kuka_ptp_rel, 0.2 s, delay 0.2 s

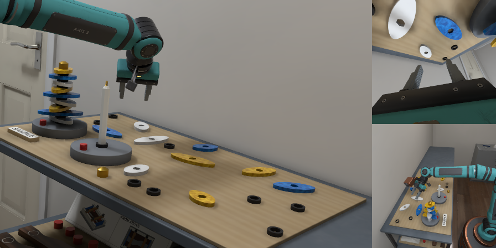R joints -10 6 94 37 61 -69, 771 241 130, 26 58 -77, -91 41 0, 58. Base. Camera 61 -1079 417, 55 80 -23, 84 -54 11

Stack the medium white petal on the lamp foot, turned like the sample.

PTP_REL {A1 -1.42, A2 2.94, A3 -1.96, A4 -0.01, A5 -1.64, A6 0.58}
